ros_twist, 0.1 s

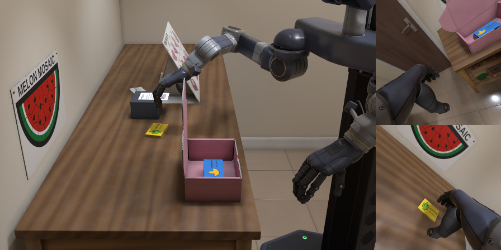R 449 -373 898, 1 -9 -100, 84 -55 6, 75, tips 15 2 125, 21 92 126, 4 92 125, -12 92 122, -27 94 107. L 393 298 917, 3 -1 -100, -94 34 -3, 76, tips 15 -2 124, 21 -92 126, 4 -93 126, -12 -93 122, -28 -94 107. Base. Camera 1022 888 1464, -41 -81 -42, -89 45 -1

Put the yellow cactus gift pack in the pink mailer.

right_twist: {linear: {x: 0.112, y: -0.155, z: -0.142}, angular: {x: 0.09, y: 0.10, z: -0.42}}
right_gripper: {position: 0.075}
right_thumb: {thumb_x: 0.000, thumb_y: 0.000, thumb_z: 0.000}
right_index: {index_x: 0.000, index_y: 0.000, index_z: 0.000}
right_middle: {middle_x: 0.000, middle_y: 0.000, middle_z: 0.000}
right_ring: {ring_x: 0.000, ring_y: 0.000, ring_z: 0.000}
right_little: {little_x: 0.000, little_y: 0.000, little_z: 0.000}
left_twist: {linear: {x: 0.000, y: 0.000, z: 0.000}, angular: {x: 0.00, y: 0.00, z: 0.00}}
left_gripper: {position: 0.076}
left_thumb: {thumb_x: 0.000, thumb_y: 0.000, thumb_z: 0.000}
left_index: {index_x: 0.000, index_y: 0.000, index_z: 0.000}
left_middle: {middle_x: 0.000, middle_y: 0.000, middle_z: 0.000}
left_ring: {ring_x: 0.000, ring_y: 0.000, ring_z: 0.000}
left_little: {little_x: 0.000, little_y: 0.000, little_z: 0.000}
cmd_vel: {linear: {x: 0.000, y: 0.000}, angular: {z: 0.00}}
